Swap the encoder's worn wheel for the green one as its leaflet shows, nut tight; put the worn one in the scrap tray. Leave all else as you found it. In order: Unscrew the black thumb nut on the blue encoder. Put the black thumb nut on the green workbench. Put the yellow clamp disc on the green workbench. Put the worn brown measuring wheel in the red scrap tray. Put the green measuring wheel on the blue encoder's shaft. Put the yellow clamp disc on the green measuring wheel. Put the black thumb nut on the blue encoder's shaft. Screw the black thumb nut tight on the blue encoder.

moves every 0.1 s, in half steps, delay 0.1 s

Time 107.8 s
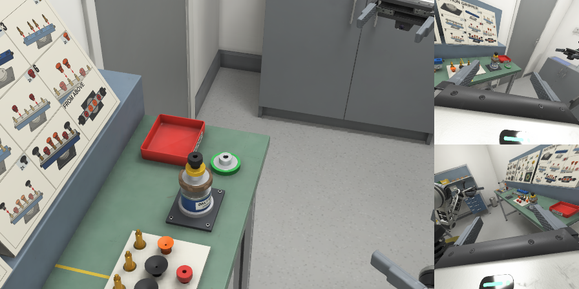C540 R588638498442507419419506558110e673677521 L562640368441507580581498559110e649680342

hold
B505500494
B517500479
B531499461
L495502505 B540498450
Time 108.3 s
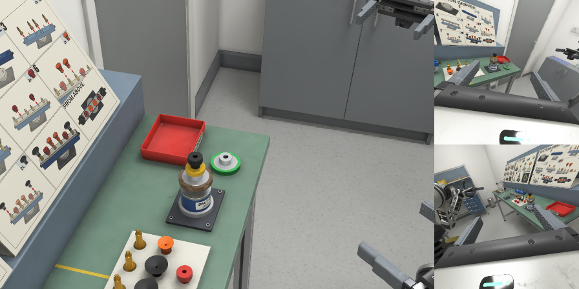C540 R587637502439507421421506562110e674677522 L557640374444507583583498556110e645680343

R499502504 B541498450
B532499461
B517500479
hold
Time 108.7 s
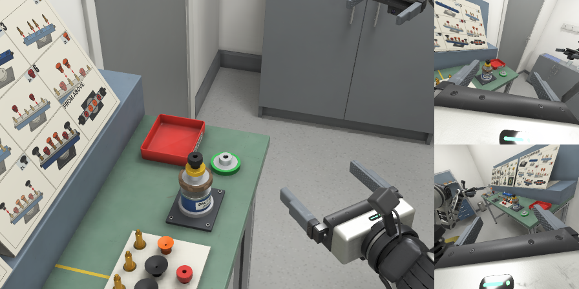C540 R585638519429507430430506571110e674677527 L537640396456507589590498544110e620680354

R501498494 L503498495
hold
hold
hold
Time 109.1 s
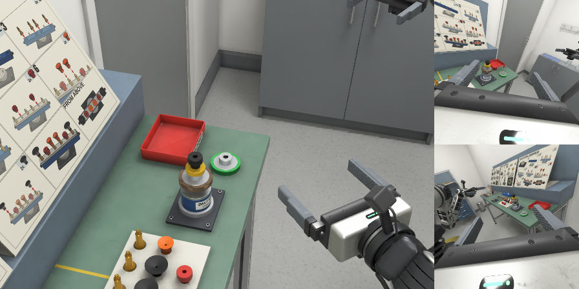C540 R585638518429507430430506571110e674677527 L538640395456507589590498544110e619680354

hold
L495502505496500507460
L489504512493502519500
L481506520488502532500
L473510526481502545500
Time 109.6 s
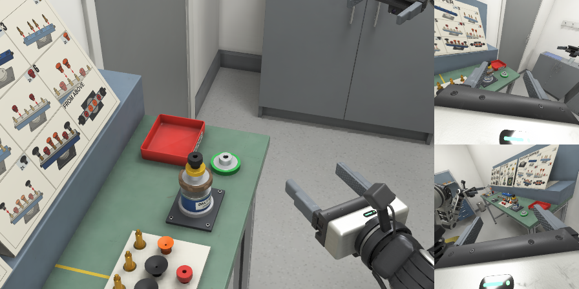C540 R585638518429507430430506571110e674677527 L536641397456506590590505544070e617681355

L466514537471504559500
L458516546463504569500
L453518550457506576500
L451518552450508579500
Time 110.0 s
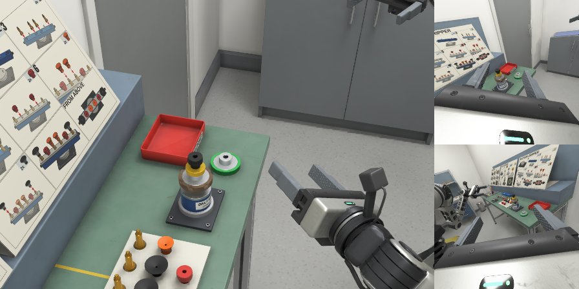C540 R585638518429507430430506571110e674677527 L529643404456506590579550536070e609686360

L448520553444510577500e432506502
L451520552441512574500e426498491
L453518548437516573500e422486475
L456516545434520570500e418476464
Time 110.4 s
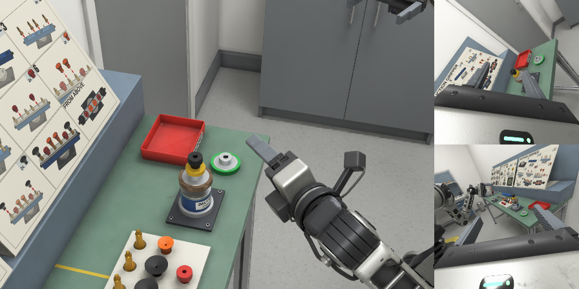C540 R585638518429507430430506571110e674677527 L518647416457516589538593501070e594688361

L462514540434526569500
L467512533435530567500
L471512528437534567500
L473512526437540565500
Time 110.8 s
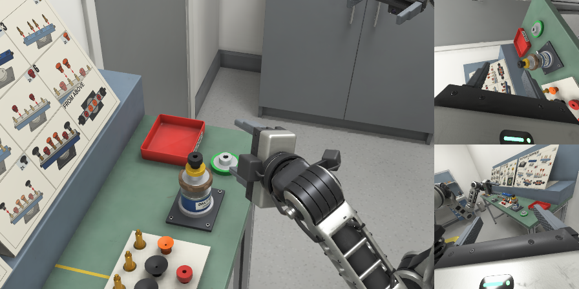C540 R585638518429507430430506571110e674677527 L510651425460537584484587454070e576681353

L475510525438546561500
L478508522438550559500
L479508518441552558500
L481508518444556554500
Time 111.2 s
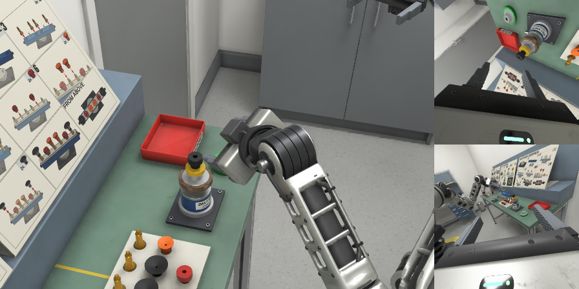C540 R585638518429507430430506571110e674677527 L504653431464556574433540438070e559666345

L484506517444562552500e437420495
L484506515445566549500e443432507
L485506513448570545500e447450522
L485506511450572544500e451468540
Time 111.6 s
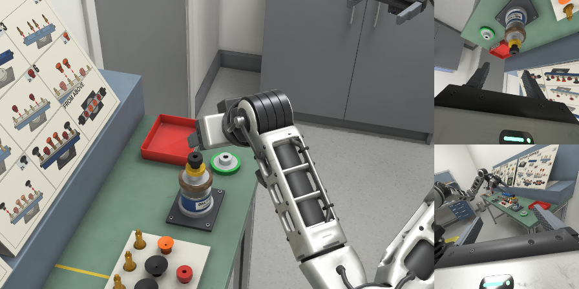C540 R585638518429507430430506571110e674677527 L500654434470573562405486471070e545649344

L487506511451576540500e455484551
L489506512452578536500
L489504512453580532500
L489504510456584529500
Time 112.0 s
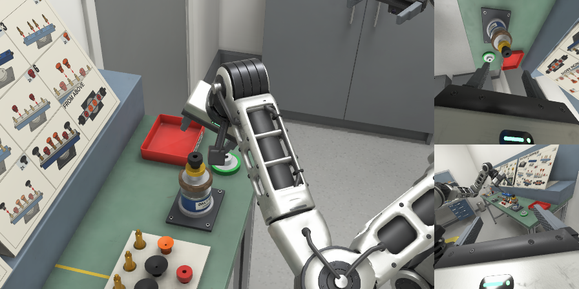C540 R585638518429507430430506571110e674677527 L497656436478585547416459535070e536644353

L490504508458586523500
L492504508460588519500
L492504506463588516500e473466543
L493504504467584510500e477450529
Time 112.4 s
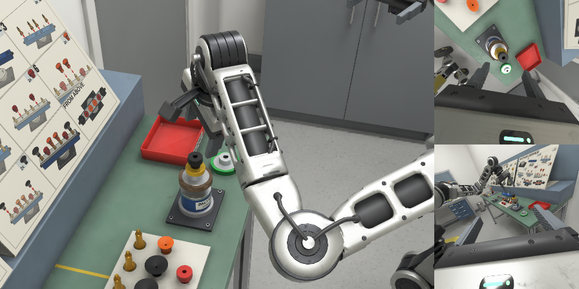C540 R585638518429507430430506571110e674677527 L495657438486595529464468587070e528641365

L493502502470578505500e479446526
L495502503475572502500e484454525
L498502501479562501500e489462520
L498500500484554498500e492466517
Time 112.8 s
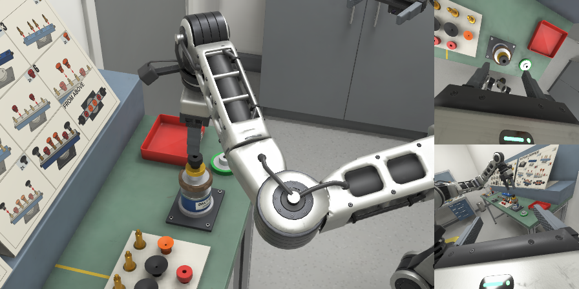C540 R585638518429507430430506571110e674677527 L494657439494599512522489597070e524631371

L498500500488544497500
L500502502490536498500e494480515
L500502502492528498500
L500498500494522499500e499488506
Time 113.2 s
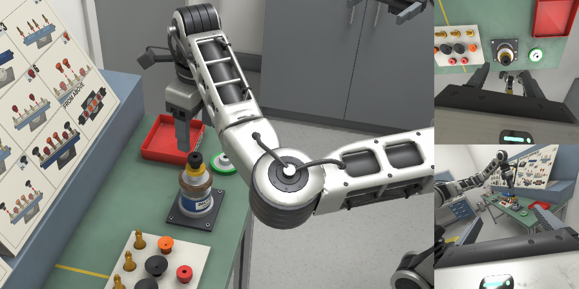C540 R585638518429507430430506571110e674677527 L493658439499600503554498584070e523625375

L500500500496514499500
L500500500498508500500e500490498
Le501492496
hold
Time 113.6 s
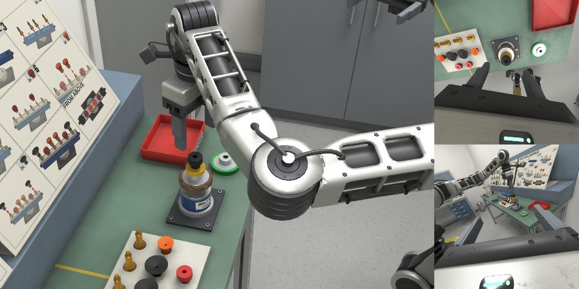C540 R585638518429507430430506571110e674677526 L493658439500600500563500577070e522623376

hold
hold
L498516500500512500476
L498532500500524500500
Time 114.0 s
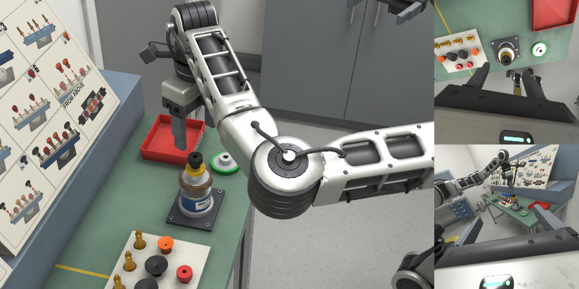C540 R585638518429507430430506571110e674676526 L493658439500600500564500577070e522622376

L498548500498534500500
L498554500500538500500
L498548500500526500500
L498534500
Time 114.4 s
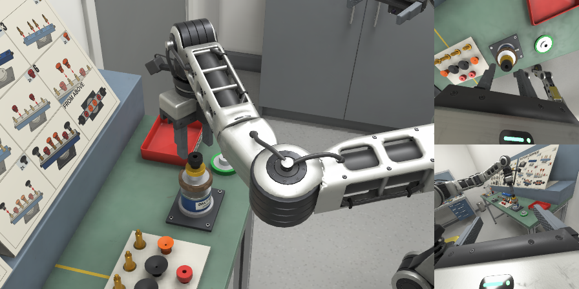C540 R585638518429507430430506571110e674676526 L493667439500600500580500561046e523626375

L500520500
L500512500
L500508500
L500506500500500500460
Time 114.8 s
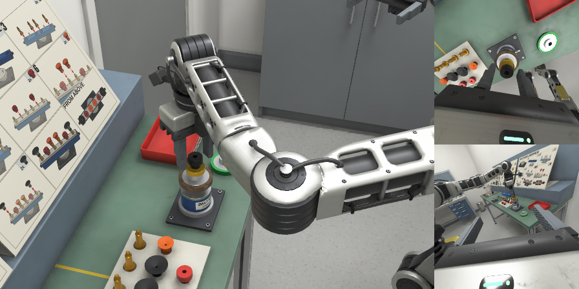C540 R585638518429507430430506571110e674676526 L493672439500600500582500557046e523628375

L500504500500500500460
L500500500500500500460
L500500500500500500490
L500500500500500500490
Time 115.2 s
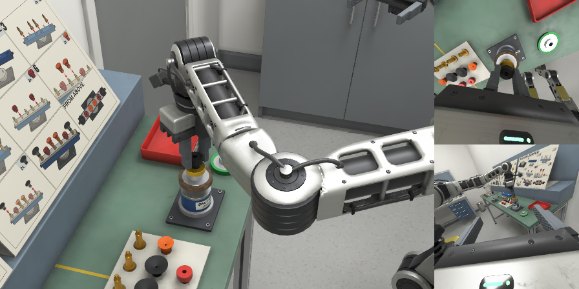C540 R585638518429507430430506571110e674676526 L493673439500600500582500557026e523628375

L500500500500500500490
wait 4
L500500500500450500500
L498500500500400500500
L498500500500380500500e500502498
L498500500502380500500
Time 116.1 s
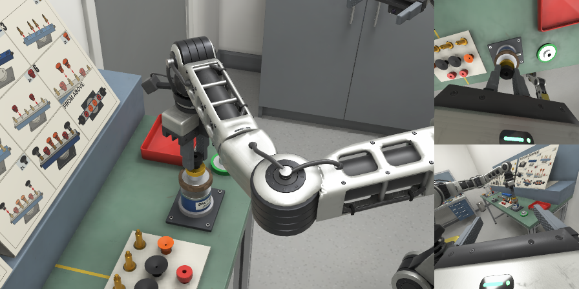C540 R585638518429507430430506571110e674676526 L493673439500600499557500582026e523629375

L498500500502380500500
L500500500502380500500
L500500500502380500500e501500496
L500500500500382500500
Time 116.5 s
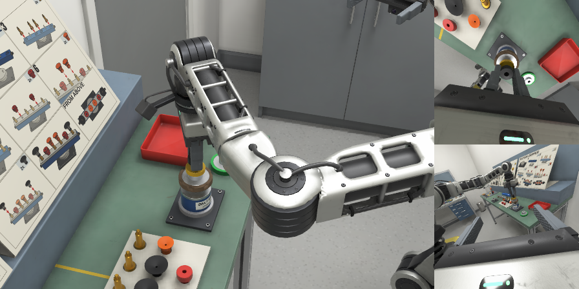C540 R585638518429507430430506571110e674677527 L493673439500600500472500596026e523630375

L500500500500382500500
L500500500502380500500
L500500500500380500500
L500500500500380500500e500500498
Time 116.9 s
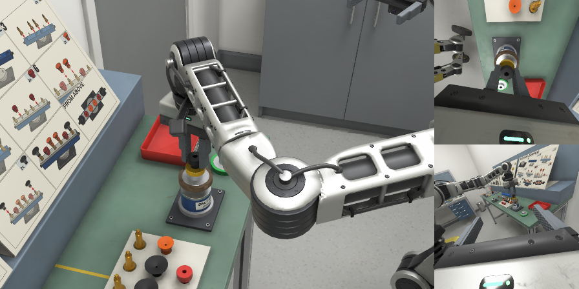C540 R585638518429507430430506571110e674677527 L493673439500600500408500538026e523630375

L500500500500380500500
L500500500500382500500
L500500500500382500500
L500500500500380500500
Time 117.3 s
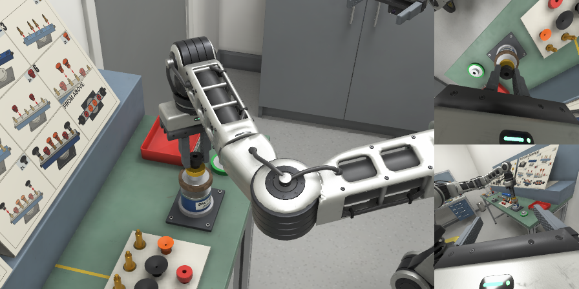C540 R585638518429507430430506571110e674677527 L493673439500600500412500452026e523631375

L500500500500380500500
L500500500500380500500e500500500
L500500500500380500500
L500500500500380500500
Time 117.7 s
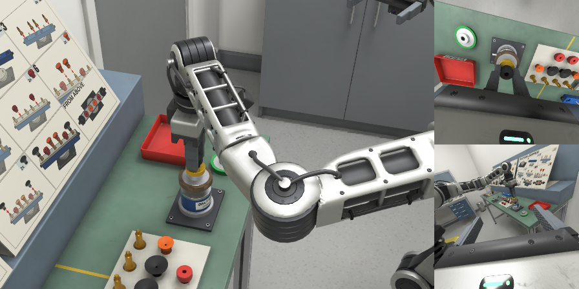C540 R585638518429507430430506571110e674677527 L493673439500600500482500402026e523632375

L500500500500382500500
L500500500500382500500
L500500500500380500500e500502502
L500500500500380500500
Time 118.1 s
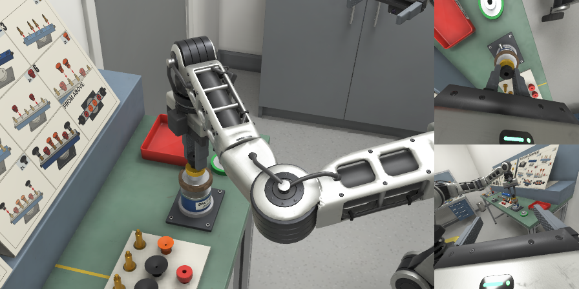C540 R585638518429507430430506571110e674677527 L493673439500600500565500424026e524634376

L500500500500380500500
L500500500500388500500
L500500500500430500500
hold
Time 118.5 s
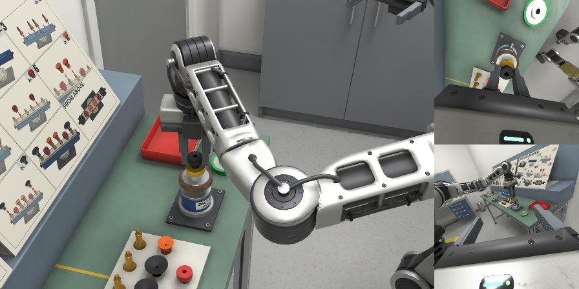C540 R585638518429507430430506571110e674677527 L493673439500600500600500501026e524636377

L500500500500496500500
hold
hold
L500500500500500500515
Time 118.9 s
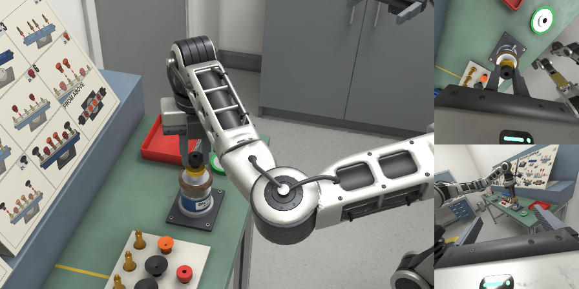C540 R585638518429507430430506571110e674677527 L493673439500600500599500512026e524636377

L500500500500500500509
L500500500500508500500
L500500500500550500500
L500500500500596500500
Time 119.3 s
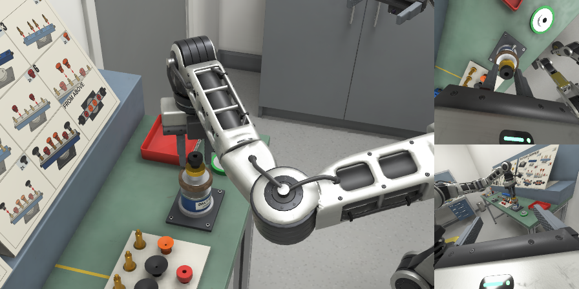C540 R585638518429507430430506571110e674677527 L493673439500600500600500510035e524636377

L500500500500616500500e499490496
L500500500500620500500
L500498500500620500500
L500500500500620500500
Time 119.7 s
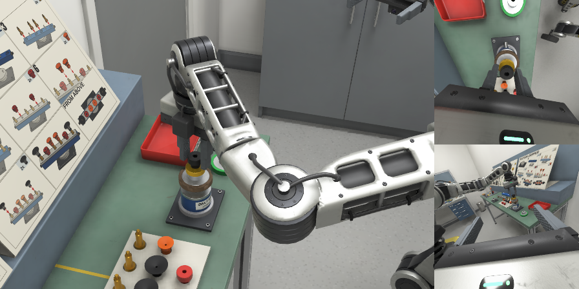C540 R585638518429507430430506571110e674677527 L493673439500600500577500436035e524634376

L500500500500620500500e499490496
L500500500500620500500
L498498500500620500500
L500500500500620500500
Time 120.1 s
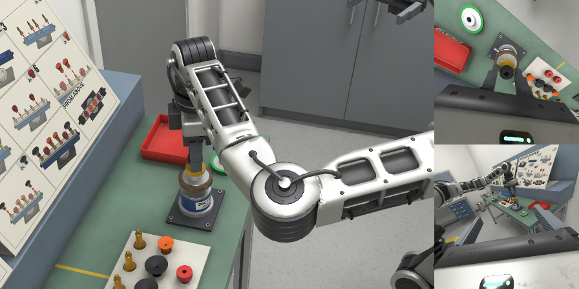C540 R585638518429507430430506571110e674677527 L493673439500600500498500400035e523633375

L500500500500620500500
L500500500500620500500e499488498
L500500500500620502500
L500500500500620502500
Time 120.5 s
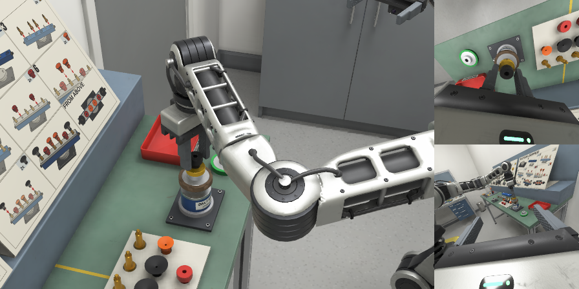C540 R585638518429507430430506571110e674677527 L493673439500600500421500439035e523631375

L500500500500620500500
L500500500500620500500
L500500500500620500500
L500500500500620500500e498488500
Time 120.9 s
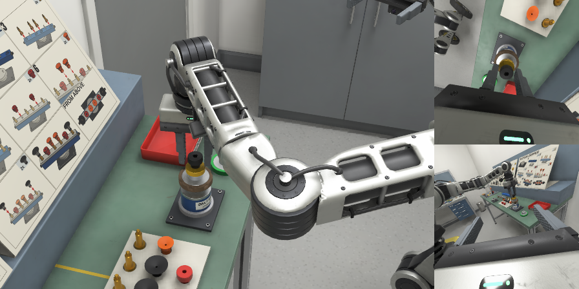C540 R585638518429507430430506571110e674677527 L493673439500600501403500524035e523630375

L500500500500620502500
L500500500500620502500
L500500500500620500500
L500500500500612500465
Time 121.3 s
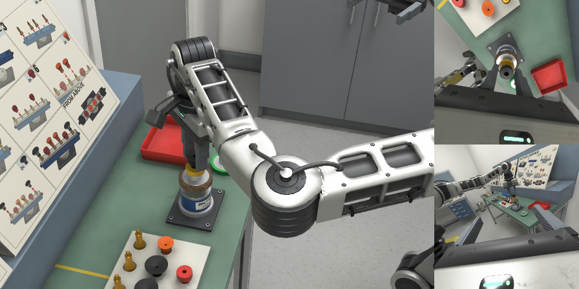C540 R585638518429507430430506571110e674677527 L493673439500600500458500591035e523629374

L500500500500570500500
L500500500500526500500
hold
L500500500500492500500
